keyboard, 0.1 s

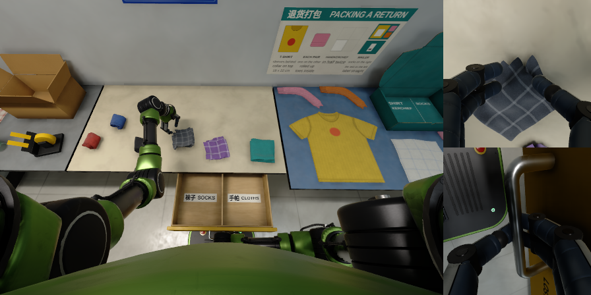R 5 955 5, 0 92 40, 1 -40 92, 0, tips 0 -4 144, 12 2 145, -12 3 145. L -269 808 548, -3 100 -5, 59 6 80, 32, tips 0 25 145, 12 -24 147, -12 -24 146. Base. Head 0 62. Camera 1665, 0 88 47, 100 0 0

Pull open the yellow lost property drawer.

R> a1 s2
